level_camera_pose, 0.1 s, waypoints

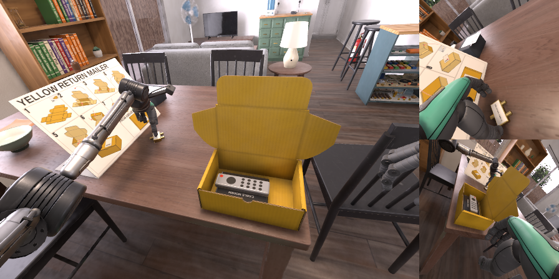R 319 298 209, -18 97 13, -72 -22 66, 34, tips 15 22 124, 21 71 125, 4 71 125, -13 72 122, -27 74 110. L -246 385 614, 0 100 0, 30 0 -96, 69, tips 15 -6 124, 24 -90 125, 6 -90 125, -10 -40 65, -21 -39 59. Base. Head 18 22. Camera 1187, -5 60 80, 100 8 0
R580574302482597513428478566034t500500500i500500500m500500500r500500500l500500500 L438596404500600500530500404069t500500500i500500500m500500500r500500500l500500500 B500500500 E500500

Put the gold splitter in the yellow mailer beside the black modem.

R580575302482598512427478565033i500499500 L438605404500600500529500404074t500504500i500499500m500499500r500500501l500500501 E497503
